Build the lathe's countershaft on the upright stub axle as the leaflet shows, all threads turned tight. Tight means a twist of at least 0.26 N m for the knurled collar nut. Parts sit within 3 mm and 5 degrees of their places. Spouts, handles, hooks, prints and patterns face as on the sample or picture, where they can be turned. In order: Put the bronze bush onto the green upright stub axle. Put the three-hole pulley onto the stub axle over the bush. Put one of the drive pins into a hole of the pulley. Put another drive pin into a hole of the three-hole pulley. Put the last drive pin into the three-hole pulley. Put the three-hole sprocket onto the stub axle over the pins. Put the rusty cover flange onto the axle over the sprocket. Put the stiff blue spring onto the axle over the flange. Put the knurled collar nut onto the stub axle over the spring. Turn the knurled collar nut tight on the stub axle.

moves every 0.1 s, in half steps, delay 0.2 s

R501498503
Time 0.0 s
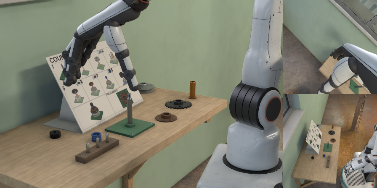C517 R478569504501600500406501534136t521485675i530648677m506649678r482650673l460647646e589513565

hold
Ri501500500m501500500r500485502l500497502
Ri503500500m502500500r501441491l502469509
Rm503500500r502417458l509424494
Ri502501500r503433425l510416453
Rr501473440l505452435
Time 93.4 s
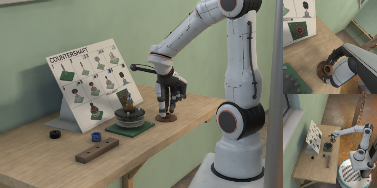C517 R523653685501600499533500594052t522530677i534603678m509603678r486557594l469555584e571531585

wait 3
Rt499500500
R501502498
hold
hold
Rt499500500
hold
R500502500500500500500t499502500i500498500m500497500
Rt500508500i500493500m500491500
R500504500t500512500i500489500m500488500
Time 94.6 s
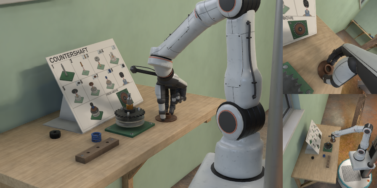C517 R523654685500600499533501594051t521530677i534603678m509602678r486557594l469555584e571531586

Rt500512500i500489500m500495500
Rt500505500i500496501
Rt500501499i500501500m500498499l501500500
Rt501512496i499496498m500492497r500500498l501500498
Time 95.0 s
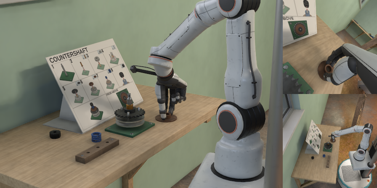C517 R523653685500600499533501594034t521538677i534592678m509594678r486557594l469555584e571531586

Rt502524493i498490496m500487495r500500496l501501496
Rt503532490i498485496m499484494r500500496
R501502498r500500496l501501496
R503494499r500500496l501501497
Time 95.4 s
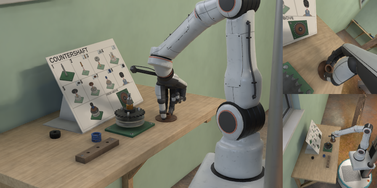C517 R523654685500600499533501594030t521540676i534591677m509593677r486557590l470556581e571531586

R501482498m500484494r500501496l501501497
R498458499r500501496l500501497
R494434498
R488410492r500501496l500501497
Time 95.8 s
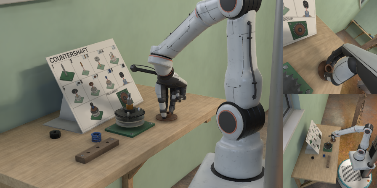C517 R523651684500600499533501594030t521541676i534591678m508592678r486558586l470558577e572531585

R478398484
R463400474498502499500r499501497l500501497
R449410465
R435420456r499502498
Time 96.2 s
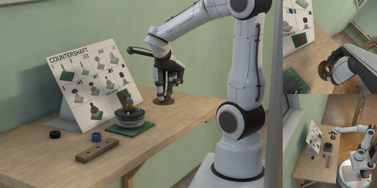C517 R519632682500600500533500594030t521541676i534591678m509592678r486559582l469559574e577531578

R426434450
R416448444498500499500
R415462442
R416480443
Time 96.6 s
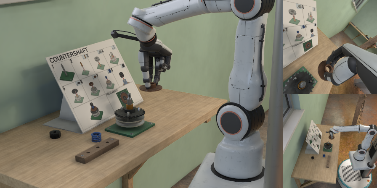C517 R505617672501600500534500594030t521541676i534591678m509592678r485560580l469559572e579531577

R426498450
R450514467
R478520486
R495514496
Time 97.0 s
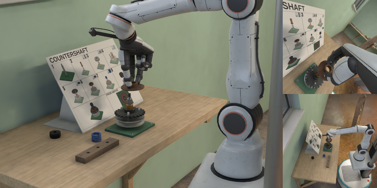C517 R488614660502600500535499594030t521541676i534591678m509592678r485560580l469559572e572531582

R500504500
hold
hold
R504524499499500502500
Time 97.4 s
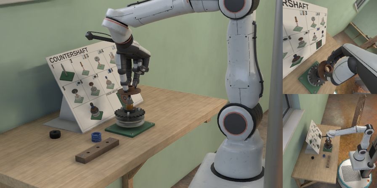C517 R487617659501600499534500594030t521541676i534591678m509592678r485560580l469559572e571531582

R504550499501500503500
R503554499501500503500
R501540498
R503526499
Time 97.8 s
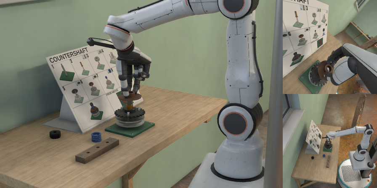C517 R487625659500600499534501594030t521541676i534591678m509592678r485560580l469559572e570531583

R502518501500498500500
R502512501500486500500
R502510501500472500500
R502508501499464502500
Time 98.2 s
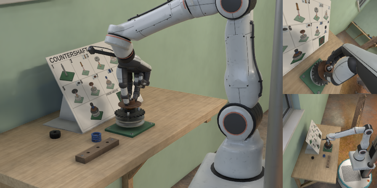C517 R487631659500600499530501595030t521541676i534591678m509592678r485560580l469559572e570531583

R503508499501464503500
R503502499502478501500
hold
hold
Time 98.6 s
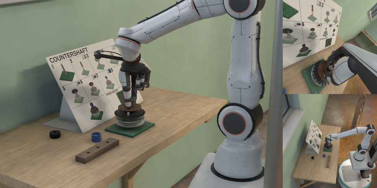C517 R487633659500600499508501600030t522540676i534591678m509592678r485560580l469559572e575531580

hold
R502504501
R501508503
R501506503
hold
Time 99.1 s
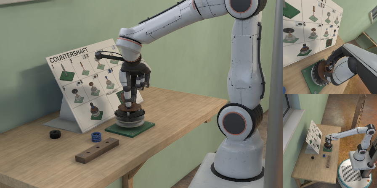C517 R487633659500600499508501600030t522540676i534591678m509592678r485560580l469559572e575531580

hold
Rt501515496i499493498m500493498
Rt499500500i500499500m500499500
R502500501t500499500i500501500m500501500
R503498499t500499500i500502500m500502500
R503488499t500499500i500503500m500502500
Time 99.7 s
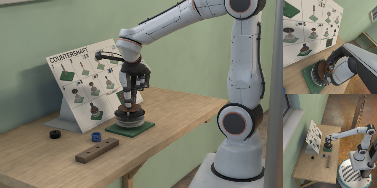C517 R487633660499600499508501600032t521538676i534591678m509592678r485560580l469559572e575531580

R502474501t500501500i500501500m500500499
R500444500t500496500i500505500m500505500r500499502l500499502
R492424497r501496504
R461434490t500497500i499504500r500498508l501497507
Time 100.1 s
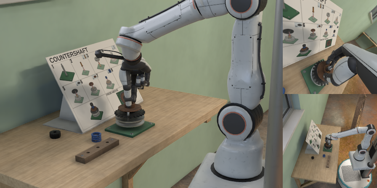C517 R488631660500600499508501600035t521537676i534594678m509594678r485560580l469559572e576531580

R426462482r500499506l501499504
R406498471r500500504l501498507
R404522459i500501500r500500503l501499506
R420536439r500500503
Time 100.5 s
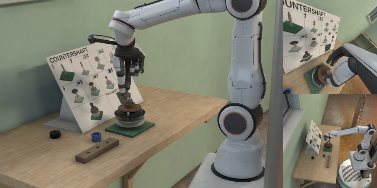C517 R480618658499600500508500600044t521534676i534599678m509599678r486557587l469557578e574531581

R439538421500498500500r500500503
R458548411r500500503
R472560418r500500503l500500501
R485574441
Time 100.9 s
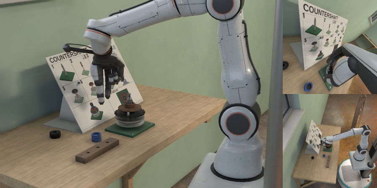C517 R461625642501600501508499600044t521534676i534599678m509599678r486557591l470556584e559532584

R494580464
R499564485
R501540496
R502516501
